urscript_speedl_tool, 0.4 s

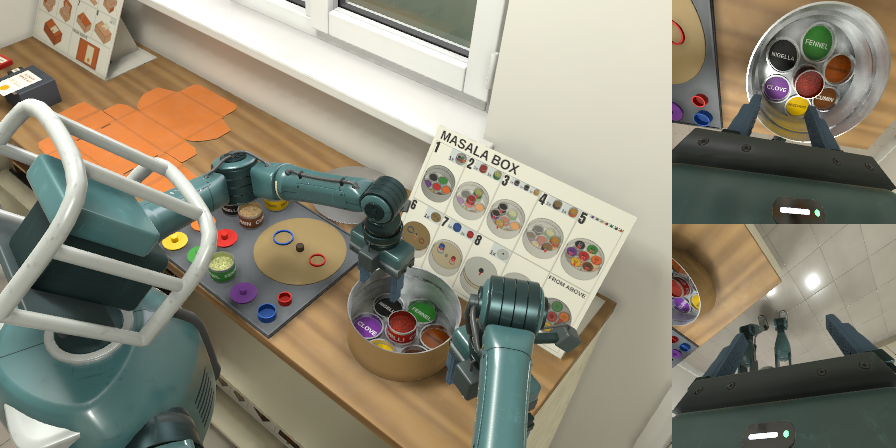R 184 745 439, 0 100 0, 43 0 -90, 110. L 80 906 795, 1 100 0, 74 -1 -68, 62. Base. Camera 1035, 0 69 73, 100 0 0

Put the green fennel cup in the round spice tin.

speedl(in_tool([0.000, 0.000, 0.000, 0.00, 0.00, 0.00]), a=5) # right
rq_move(0) # right
speedl(in_tool([-0.080, -0.223, -0.001, 0.00, -0.01, -0.01]), a=5) # left
rq_move(112) # left
set_base([0.000, 0.000, 0.000])
